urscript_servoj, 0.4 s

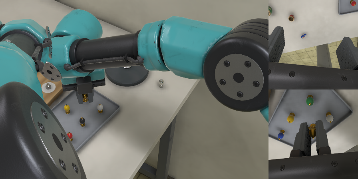R joints -25 70 59 -21 61 -125, 760 62 851, 0 0 -100, -31 -95 0, 12. L joints -7 38 92 -24 56 21, 672 257 980, 0 0 -100, 0 -100 0, 94. Camera 160 283 1621, 55 -33 -77, -50 -87 1
servoj([-0.4282, 1.2265, 1.0332, -0.3681, 1.0580, -2.1881]) # right
rq_move(222) # right
servoj([-0.1150, 0.6561, 1.5993, -0.4246, 0.9720, 0.3715]) # left
rq_move(0) # left

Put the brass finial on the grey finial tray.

servoj([-0.4368, 1.2338, 1.0375, -0.3652, 1.0493, -2.1152]) # right
rq_move(238) # right
